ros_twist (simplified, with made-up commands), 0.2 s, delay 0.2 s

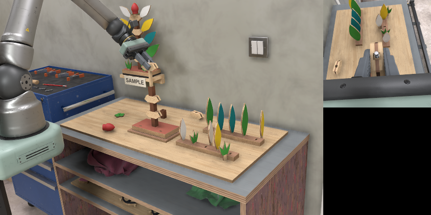R 516 -140 289, 1 -77 -64, -100 -1 0, 21. Base. Camera -467 -1065 593, 70 63 -33, 65 -76 -8

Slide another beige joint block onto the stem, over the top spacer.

twist: {linear: {x: -0.004, y: 0.000, z: -0.100}, angular: {x: 0.00, y: 0.00, z: 0.00}}
gripper: {position: 0.000}
cmd_vel: {linear: {x: 0.000, y: 0.000}, angular: {z: 0.00}}
